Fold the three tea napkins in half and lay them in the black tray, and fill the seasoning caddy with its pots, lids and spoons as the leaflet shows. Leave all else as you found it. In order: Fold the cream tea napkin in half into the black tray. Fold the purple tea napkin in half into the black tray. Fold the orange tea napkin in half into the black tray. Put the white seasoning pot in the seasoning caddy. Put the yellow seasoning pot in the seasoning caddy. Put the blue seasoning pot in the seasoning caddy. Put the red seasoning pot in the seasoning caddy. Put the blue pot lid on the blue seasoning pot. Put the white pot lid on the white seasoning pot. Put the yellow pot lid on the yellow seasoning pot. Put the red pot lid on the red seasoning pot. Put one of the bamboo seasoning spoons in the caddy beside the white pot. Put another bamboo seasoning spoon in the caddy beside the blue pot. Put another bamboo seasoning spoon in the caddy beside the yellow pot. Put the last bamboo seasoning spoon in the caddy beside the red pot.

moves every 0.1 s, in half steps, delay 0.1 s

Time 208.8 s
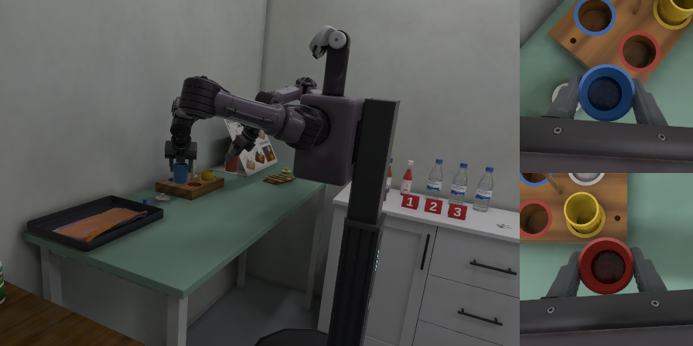C515 R477590643449584518534500594053e554512688 L433594603492584554599500516053e465518496

L483498543501508502500
L485500544501506502500
L486500546500506500500
L488500545500506500500
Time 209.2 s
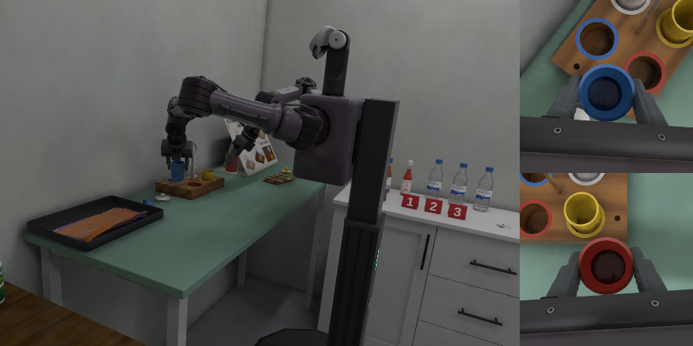C515 R477590643449584518534500594053e554512688 L429595611494584554599500510053e462518507

L488500545501506502500
L489500543501506502500
L492500539500506500500
L492502535500504500500
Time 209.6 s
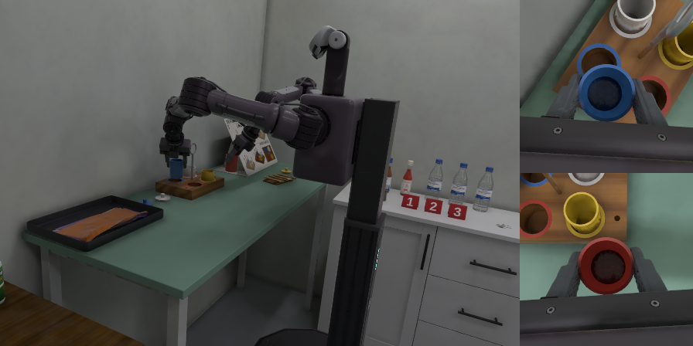C515 R477590643449584518534500594053e554512688 L426596623497584554600500505053e461519518

L493504528500504500500
L495506522501504502500
L498508519501504502500
L498510514
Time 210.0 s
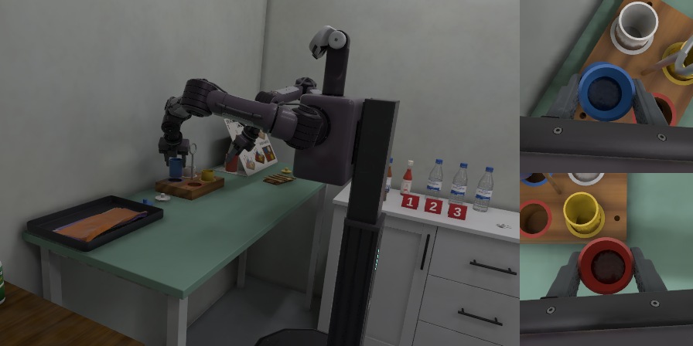C515 R477590643449584518534500594053e554512688 L424597630499584554600500501053e461520526

L499510512500502500500
L500508509
hold
L502498499
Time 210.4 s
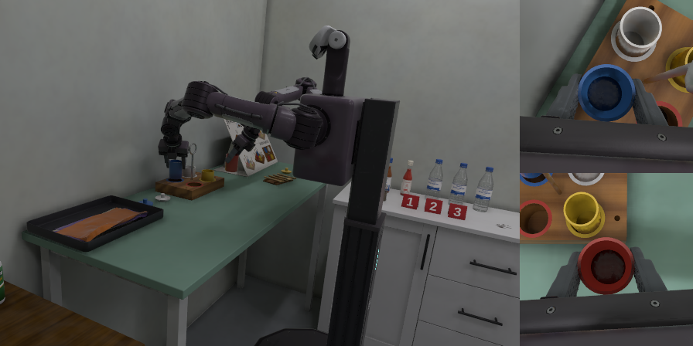C515 R477590643449584518534500594053e554512688 L423600633500584554600500500053e461522530

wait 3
L501498497
L501502497
L500508496
L502510495
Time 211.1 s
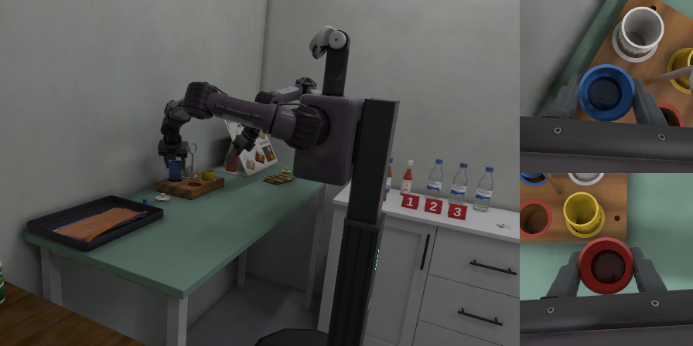C515 R477590643449584518534500594053e554512688 L423600633500584554600500500053e461522531

L503508496
L501508497
L501508497
L504508498
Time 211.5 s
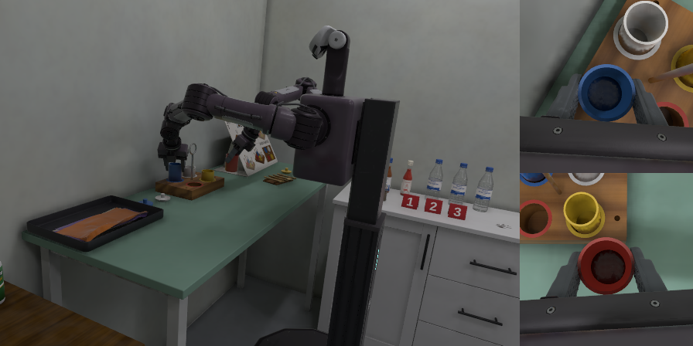C515 R477590643449584518534500594053e554512688 L423603633500584554600500500053e461523531

L504506498
L501506497
L501508497
L501508497
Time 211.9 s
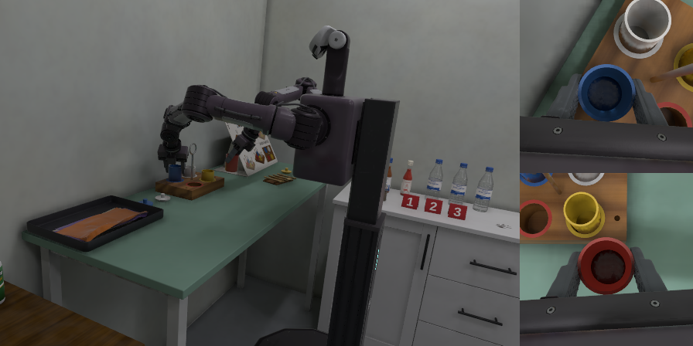C515 R477590643449584518534500594053e554512688 L423605633500584554600500500053e461524531

L501508497
L504508498
L504508498
L504508498
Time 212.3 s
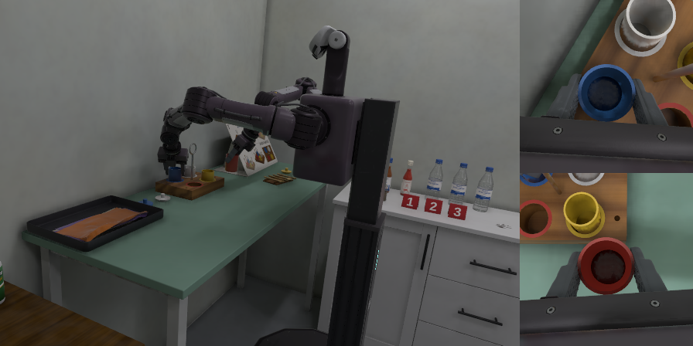C515 R477590643449584518534500594053e554512688 L423607633500584554600500500053e460526531

L501508497
L501506497
L501506497
L504508498
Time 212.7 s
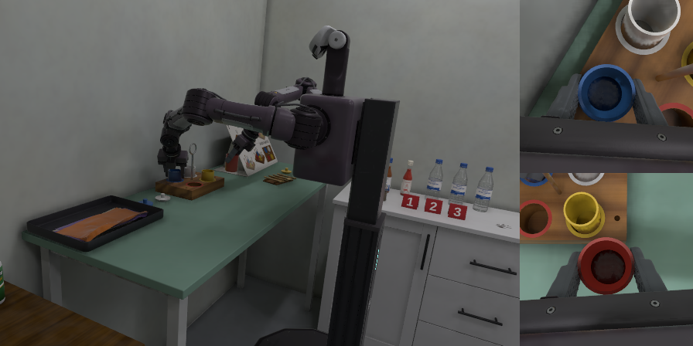C515 R477590643449584518534500594053e554512688 L423609633500584554600500500053e460527531

L504508498
hold
hold
L503506496
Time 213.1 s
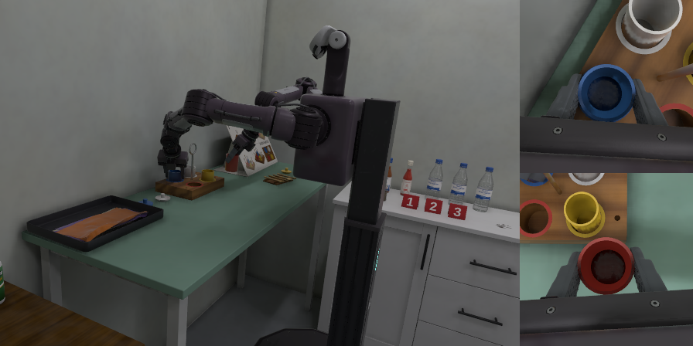C515 R477590643449584518534500594053e554512688 L423610633500584554600500500053e460527532

hold
L502498499
hold
hold
hold
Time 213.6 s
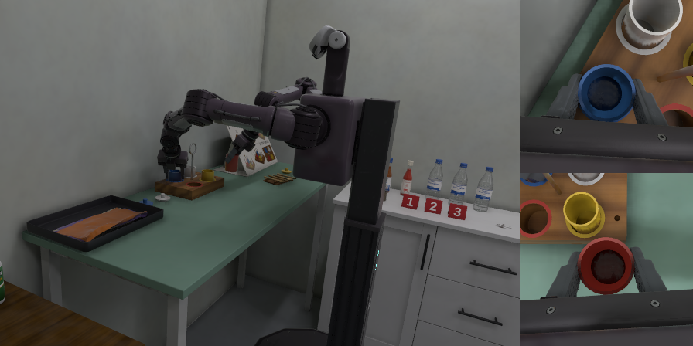C515 R477590643449584518534500594053e554512688 L423610633500584554600500500053e460527532

L503498496
L503498496500500500515
hold
hold
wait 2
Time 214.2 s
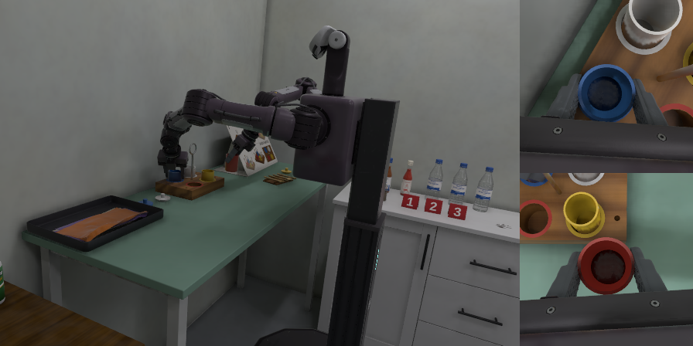C515 R477590643449584518534500594053e554512688 L423610633500584554600500500060e460527532

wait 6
L503498496
hold
hold
L503496496500502500500
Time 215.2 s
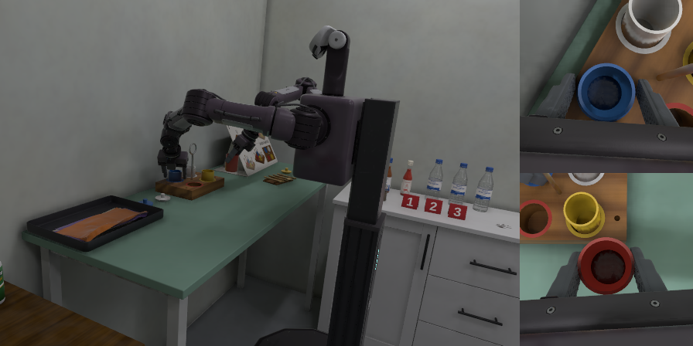C515 R477590643449584518534500594053e554512688 L423610633500584554600500500068e460527532

L503486492
L503470488
L501452479
L502442471500498500497
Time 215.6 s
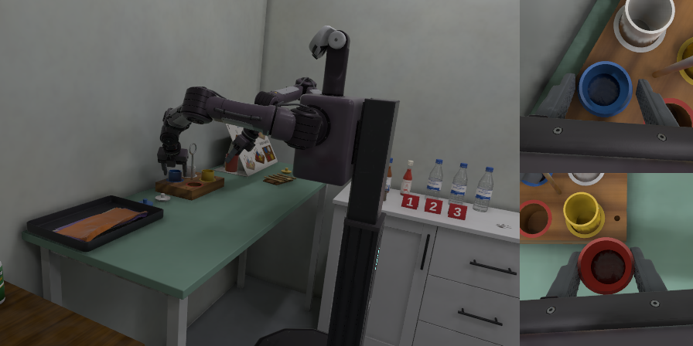C515 R477590643449584518534500594053e554512688 L423606631500584554600500499068e460525530

L500458462500496500500
L499478456500494500500
L495492447502492499500
L494494439502490499500
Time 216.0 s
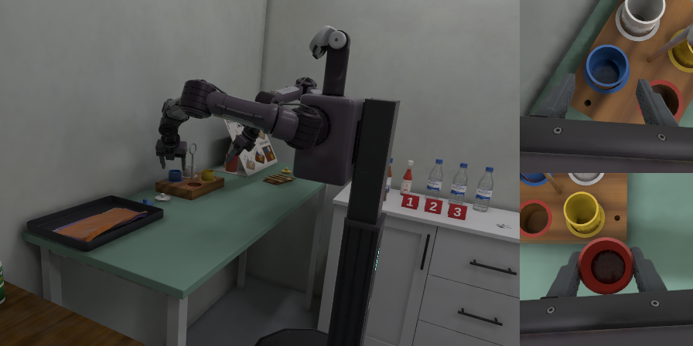C515 R477590643449584518534500594053e554512688 L423598623498584554600500503065e460521521

L492496431500488500492
L492496426500488500488
L490498423499488498500
L489498424499488498496
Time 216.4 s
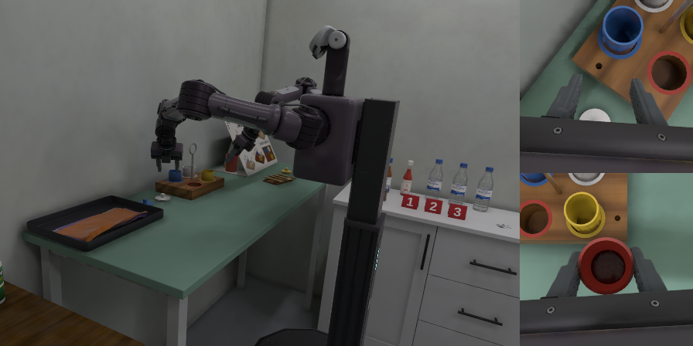C515 R477590643449584518534500594053e554512688 L420598607494584554599500511053e462520507

L488498426500490500500
L487500429500490500494
L487504433500488500500
L486508436500486500495e515502462
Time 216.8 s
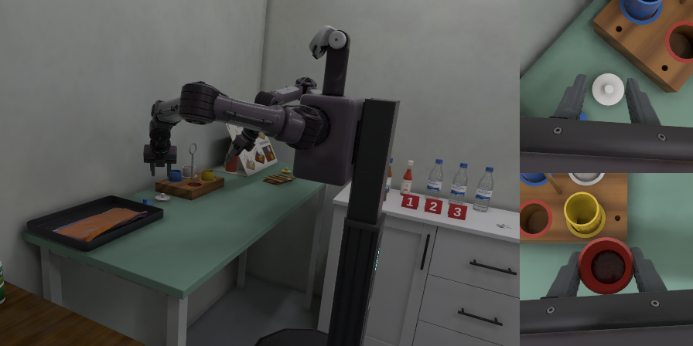C515 R477590643449584518534500594053e554512688 L417598591489584554598500520043e465521494

L486516436500486500500
L483520440500488500496
L485526445500490500500
L487522453500490500500
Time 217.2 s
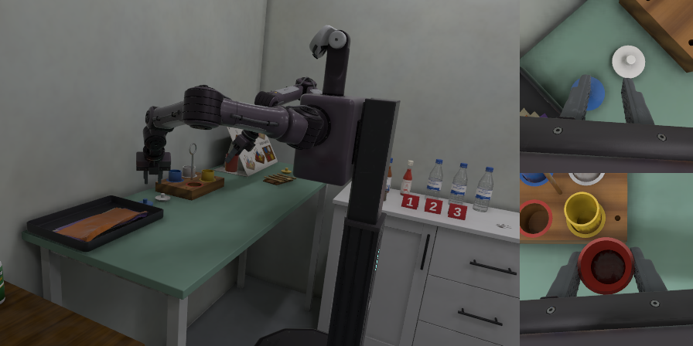C515 R477590643449584518534500594053e554512688 L413602578484584553596499530034e469523484

L490516465498492501500
L493510477498494501500
L499506489
hold
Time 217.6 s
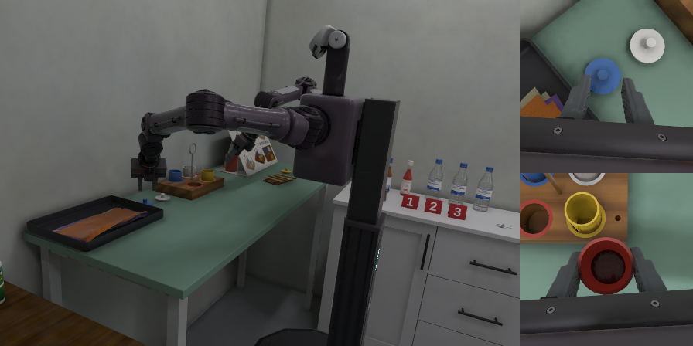C515 R477590643449584518534500594053e554512688 L411605571481584551594500535034e471525480

hold
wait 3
L504496503
hold
hold
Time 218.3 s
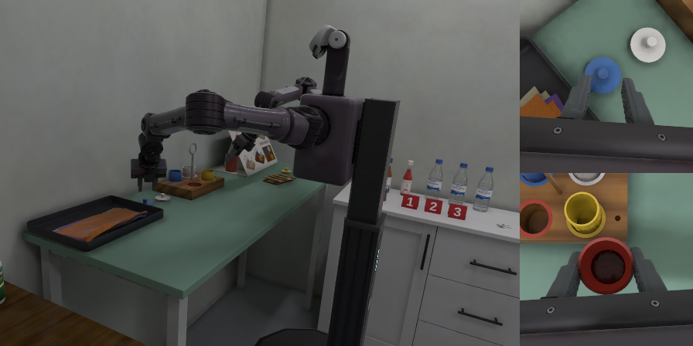C515 R477590643449584518534500594053e554512688 L411605571481584551594500535034e471525480

hold
R500498496
R497500493
R490500489
R486502484
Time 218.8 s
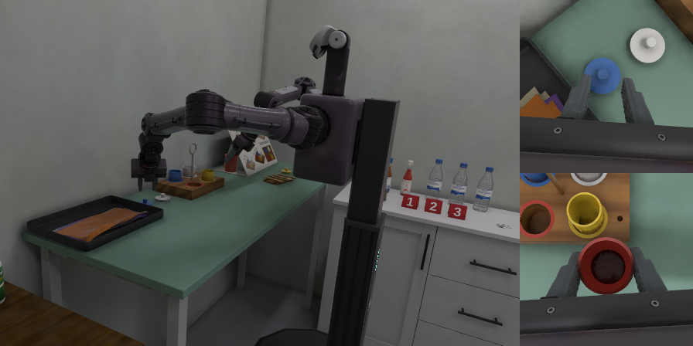C515 R476591642449584519534500594053e552512687 L411605571481584551594500535034e471525480

R484502479500502500500
R478502477
R473504475
R469504472501502502500
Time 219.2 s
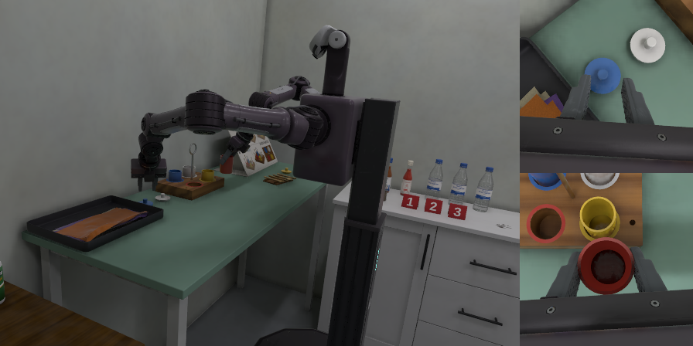C515 R471591637449584519535500594053e546512684 L411605571481584551594500535034e471525480

R468504473
R467504471500502500500
R465504472 L503498501
R464506475
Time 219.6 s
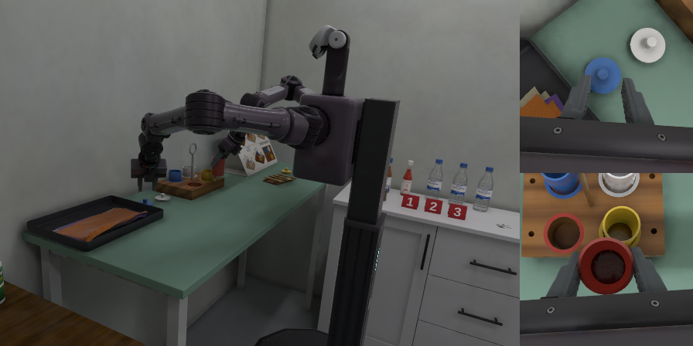C515 R463593631450584520537500593053e536512677 L411605571481584551594500535034e471525480

R462506476501502502500
R463504478
R464504479498504501500e469502466
R465504481498504501500
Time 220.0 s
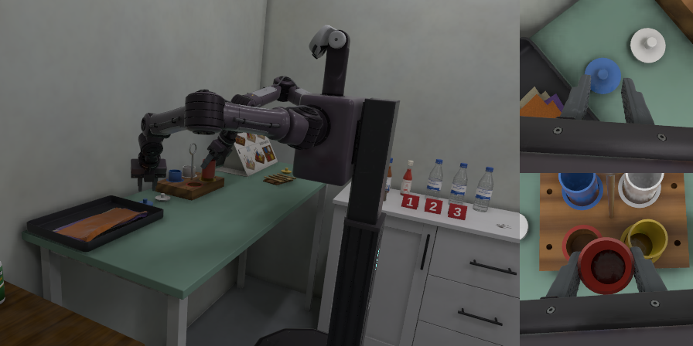C515 R454595626450584521538500592053e528513670 L411606571481584551594500535034e471525480

R466502485
R470504488500502500500
R476504491500504500500
R481506493
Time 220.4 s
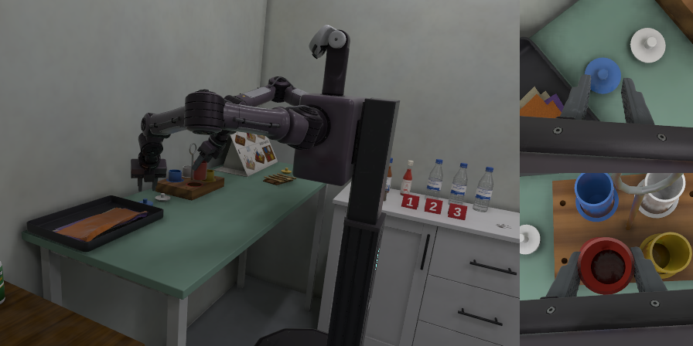C515 R446596622450584522541500591053e523514664 L411606571481584551594500535034e471525480

R489510494
R492512497
R496510497
R497506499
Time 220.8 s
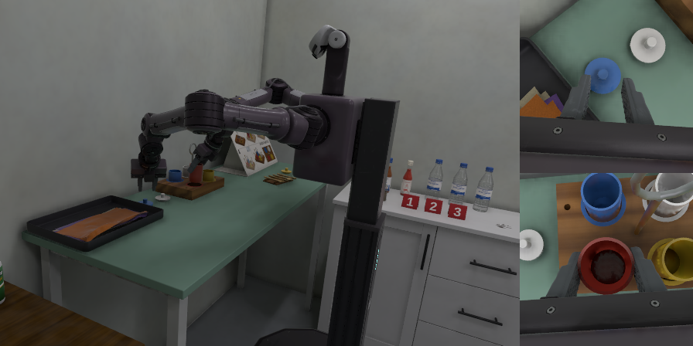C515 R443599621450584522541500591053e520516661 L411605571481584551594500535034e471525480

hold
R503500501
hold
hold
hold
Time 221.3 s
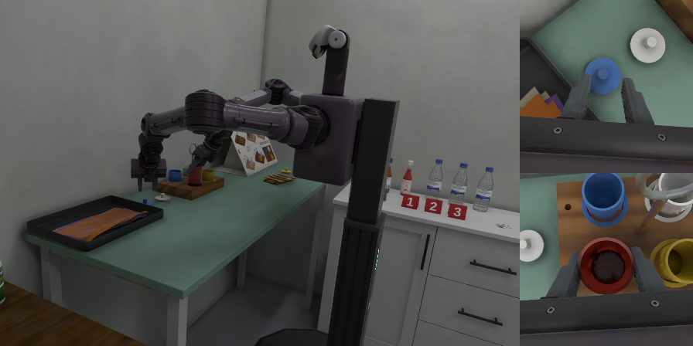C515 R442600621450584522541500591053e520516660 L411605571481584551594500535034e471525480

R503502501
R503506501
R504510500
R504508500
R503508501
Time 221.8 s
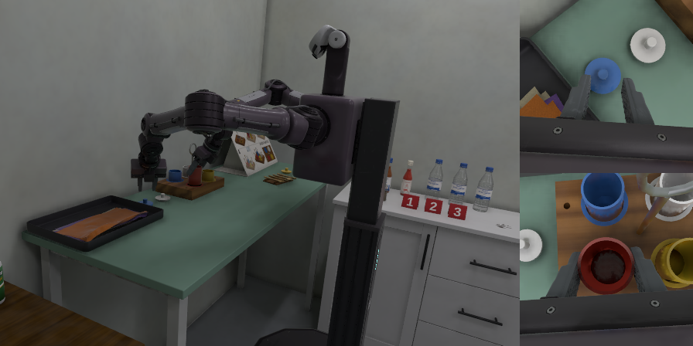C515 R442601621450584523541500591053e520517660 L411605571481584551594500535034e471525480

R503508501
R503508501
R503506501
R504506500
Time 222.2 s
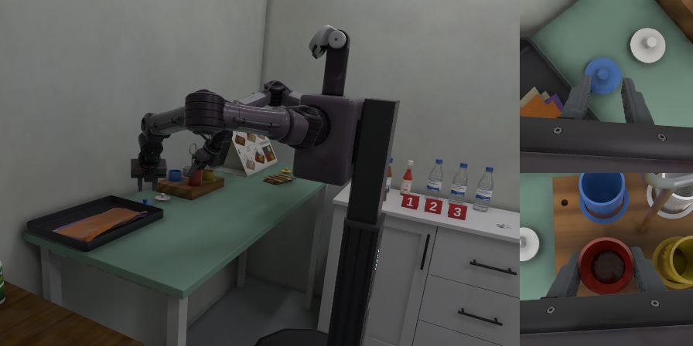C515 R442603621450584522541500591053e519518660 L411605571481584551594500535034e471525480

R504508500
R503508501
R504508503
R503508501
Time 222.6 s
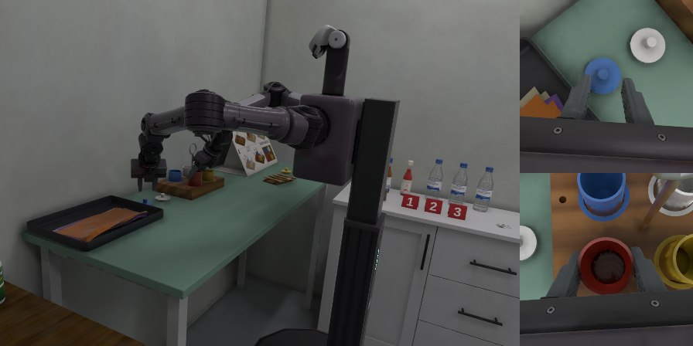C515 R442605621450584522541500591053e519520660 L411605571481584551594500535034e471525480

R503508501
R503508501
R504506500
R504506500
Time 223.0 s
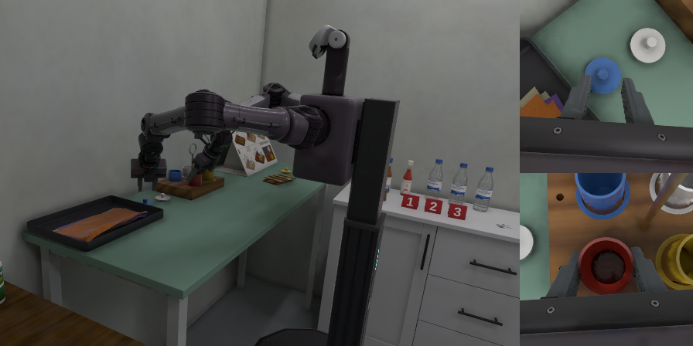C515 R442608621450584522541500591053e519521660 L411605571481584551594500535034e471525480

R504508500
R503508501
R503506501
R503504501
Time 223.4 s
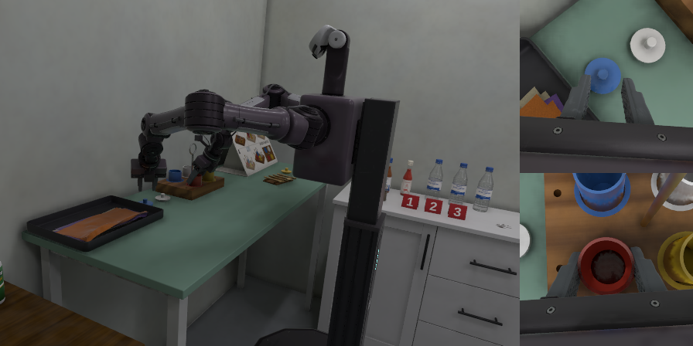C515 R442610621450584522541500591053e518522660 L411605571481584551594500535034e471525480

hold
R503498501
hold
hold
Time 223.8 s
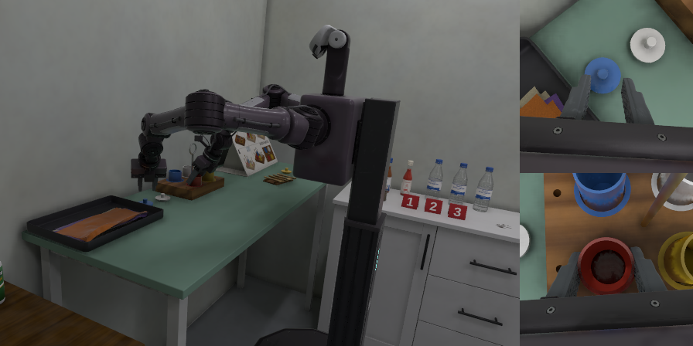C515 R442610621450584523541500591053e518522660 L411605571481584551594500535034e471525480

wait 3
R503498501500500500516
hold
R504498500
hold
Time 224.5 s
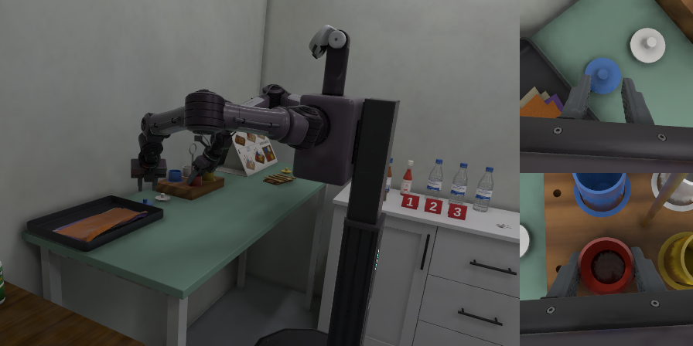C515 R442610621450584523541500591053e518522660 L411605571481584551594500535034e471525480

hold
hold
hold
hold
R506484499
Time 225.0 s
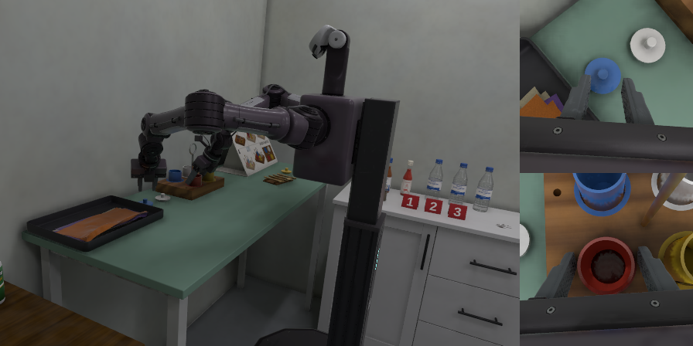C515 R442610621450584522541500591069e518522660 L411605571481584551594500535034e471525480

R510468498
R517454494
R524448491500500500496
R530452488500496500500
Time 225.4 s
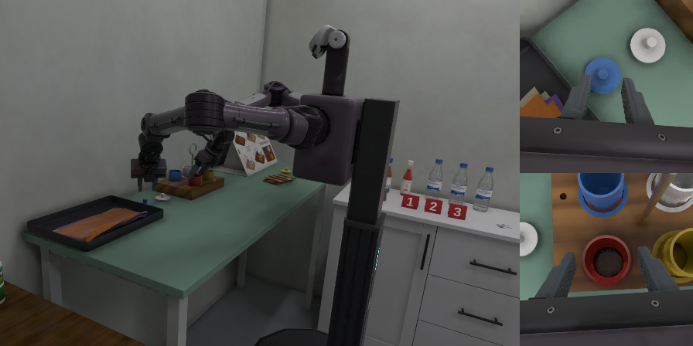C515 R445602620450584522541500591069e519519661 L411605571481584551594500535034e471525480

R534460488500492500486
R544468490500486500500
R552472493500482500481
R554478497500482500500
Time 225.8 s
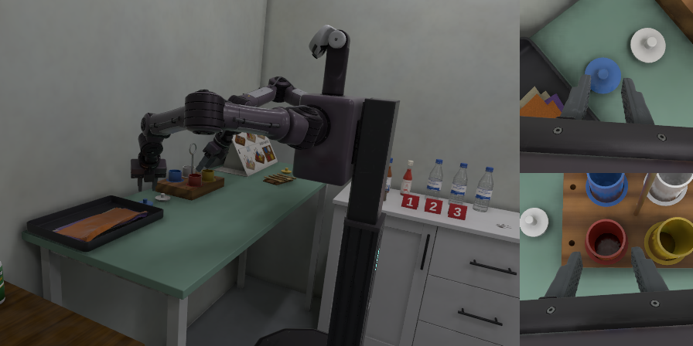C515 R453594617449584518533500594048e523514664 L411606571481584551594500535034e471525480

R550486499500484500497
R541492498500488500500
R530496499500492500500
R517498499500496500500
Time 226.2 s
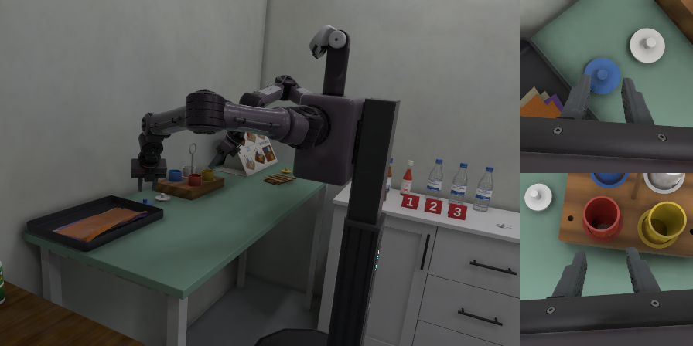C515 R462592617447584513523500597044e530512671 L411605571481584551594500535034e471525480

hold
R503498501
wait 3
L500504504
L496510511
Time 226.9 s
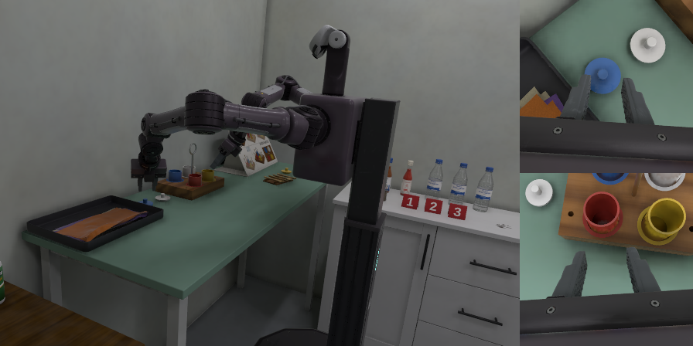C515 R464591617447584512522500598044e531512672 L411605571481584551594500535034e471525480

L493518514
L492524517
L495530513
L497528512
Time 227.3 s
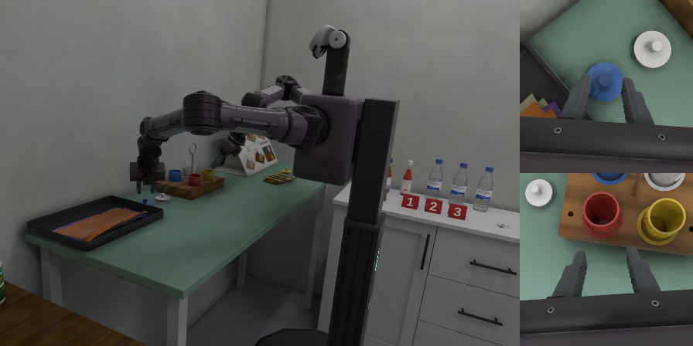C515 R464591617447584512522500598044e531512672 L409610574481584551594500535034e469526484

L498526510
L500522509
L502518504
L504512503
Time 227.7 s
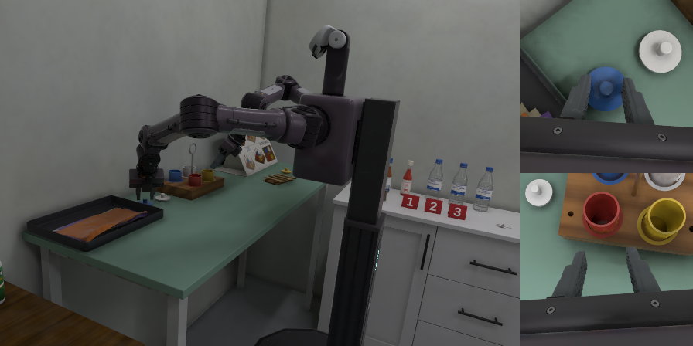C515 R464591617447584512522500598044e531512672 L408616576481584551594500535034e467529487

L503506501
L503500501
hold
hold
L503496501500500500466
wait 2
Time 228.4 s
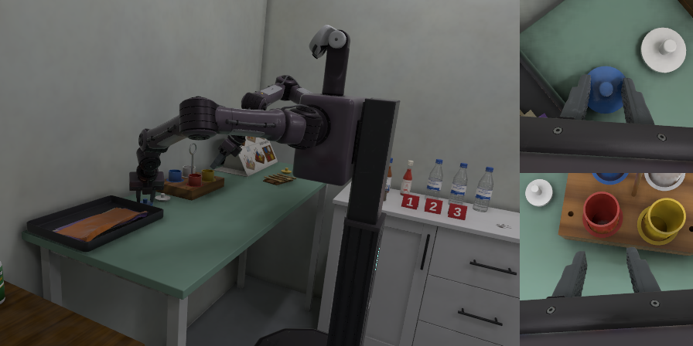C515 R464591617447584512522500598044e531512672 L408618576481584551594500535034e467530487

hold
hold
hold
hold
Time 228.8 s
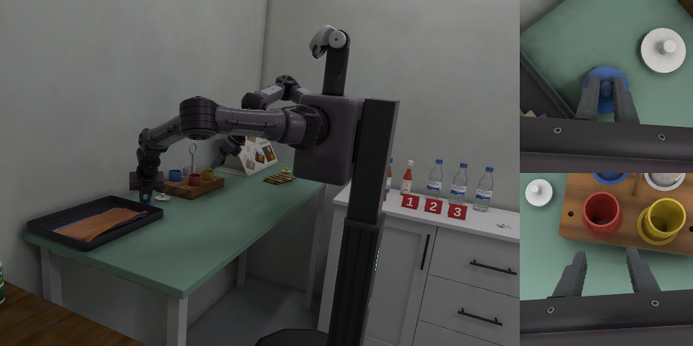C515 R464591617447584512522500598044e531512672 L408618576481584551594500535014e467530487

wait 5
L503494501
L503488501
L503480501
L504474503
L504470505
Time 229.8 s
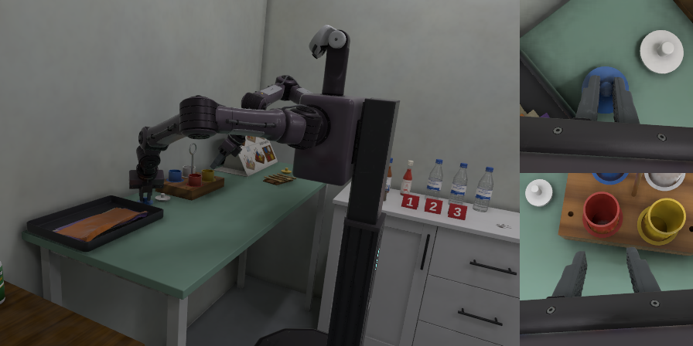C515 R463592617447584512522500598044e531512672 L408616576481584551594500535014e467529487

L505466506499502503500
L507462510499506503500
L509460515500508500500
L512460525500508500500
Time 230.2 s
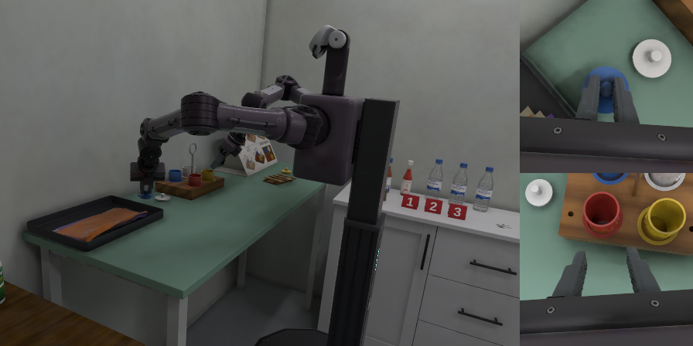C515 R464591617447584512522500598044e531512672 L408609578482584551594501533014e467526486

L514462531500508500500
L516460539500508500500
L518462543500508500500e489478534
L519468546500508500500
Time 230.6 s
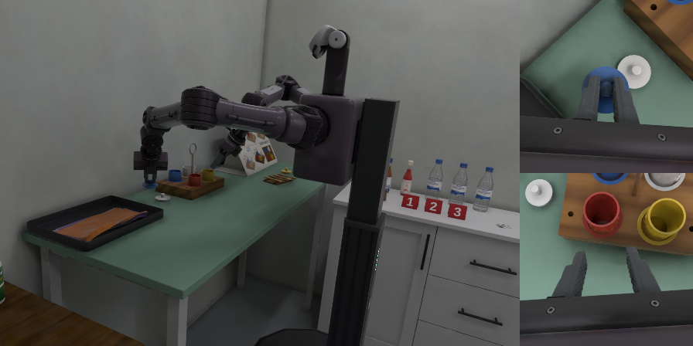C515 R464592617447584512522500598044e531512672 L411601584485584552596500527014e466523489

L518474544500508500500
L516482543500510500500
L516486543500510500500
L516490543500510500500
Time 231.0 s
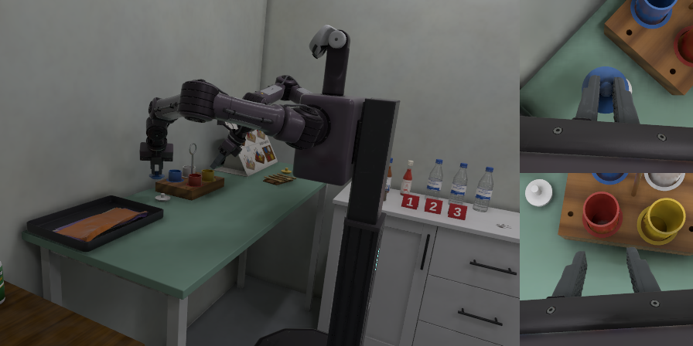C515 R464591617447584512522500598044e530512672 L414595594489584553598500520014e465520496

L516490543501510502500
L513492542501508502500
L512492541500508500500
L513494538500508500500
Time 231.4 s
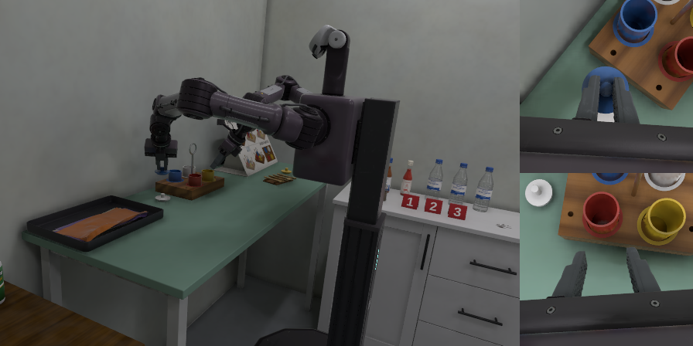C515 R464592617447584512522500598044e530512672 L417594603492584554599501513014e463519503

L512496534500506500500
L510496531500506500500
L510496526500506500500
L507498521
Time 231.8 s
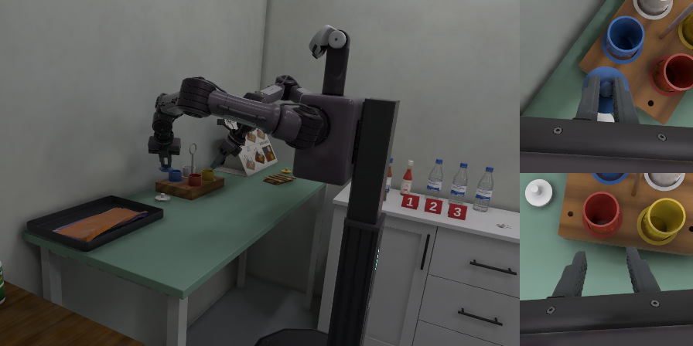C515 R464592617447584512522500598044e530512672 L418593611496584554600500508014e461518510

L506498517500502500500
L505496511
L504496505501502502500
hold
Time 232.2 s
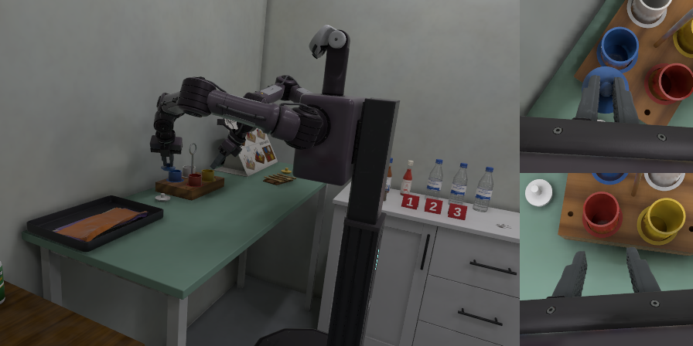C515 R464591617447584512522500598044e530512672 L419593615497584554600500506014e461518513

L503498501
hold
hold
L504498505
L505498511500502500500
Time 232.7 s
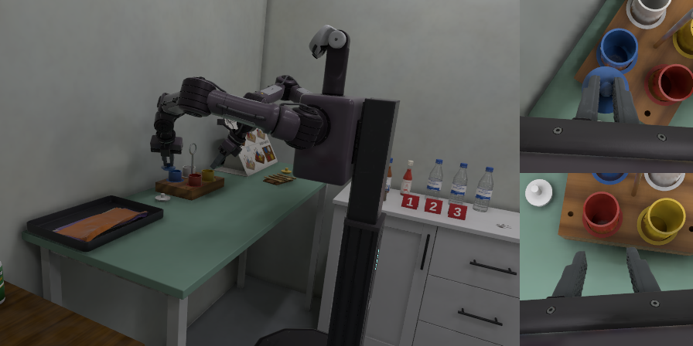C515 R464591617447584512522500598044e530512672 L419593615497584555600501505014e461519513

L507498519
L509500524500502500500
L509500529500502500500
L509500533500504500500
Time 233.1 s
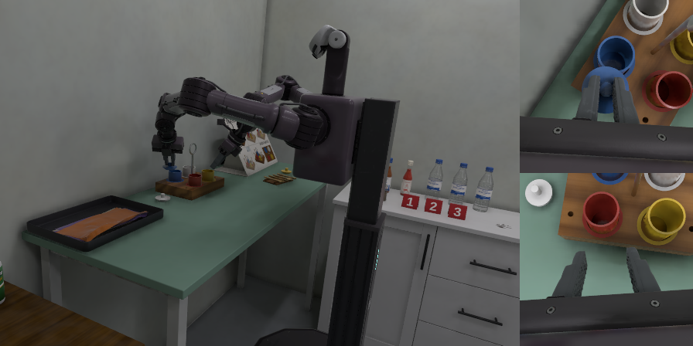C515 R464591617447584512522500598044e530512672 L420593619497584555600501504014e461519516

L509502533500504500500
L511504533500504500500
L508502527500504500500
L507502523500504500500
